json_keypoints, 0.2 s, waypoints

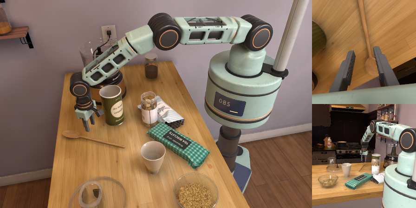R 610 -453 1063, 0 0 -100, 96 29 0, 36. Camera 1100 249 1841, -63 -45 -63, -56 83 -2
{"arm": {"points": [609.7, -453.2, 1183.4, 583.1, -461.3, 1063.4, 636.4, -445.4, 1063.3]}}

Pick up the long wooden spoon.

{"arm": {"points": [613.4, -452.5, 1182.5, 586.6, -460.5, 1062.5, 639.9, -444.5, 1062.5]}}
